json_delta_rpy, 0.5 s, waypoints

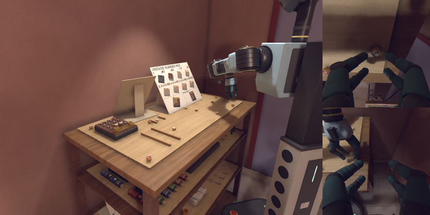R 481 -193 149, 65 46 -61, 58 -82 0, 49, tips 19 -32 131, 19 32 131, -19 32 131, -19 -32 131. L 515 -18 41, -19 -16 -97, 65 -76 0, 32, tips 18 25 131, 19 -24 131, -19 -24 131, -19 24 131. Base. Camera -672 802 418, 92 -22 -33, -23 -97 0

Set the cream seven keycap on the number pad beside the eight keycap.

{"right": {"position": {"x": -0.1, "y": -0.2, "z": 0.0}, "index": {"index_x": 0.0, "index_y": 0.1, "index_z": -0.1}, "middle": {"middle_x": 0.0, "middle_y": 0.1, "middle_z": -0.1}, "ring": {"ring_x": 0.0, "ring_y": -0.8, "ring_z": 0.0}}, "left": {"position": {"x": 0.5, "y": 0.2, "z": -12.0}, "rotation": {"roll": 0.0, "pitch": -0.1, "yaw": 0.0}, "grip": 0.13, "thumb": {"thumb_x": 0.0, "thumb_y": -7.7, "thumb_z": 0.0}, "index": {"index_x": 0.0, "index_y": 11.0, "index_z": 0.0}, "middle": {"middle_x": 0.0, "middle_y": 9.2, "middle_z": 0.0}, "ring": {"ring_x": 0.0, "ring_y": -7.5, "ring_z": 0.0}}}
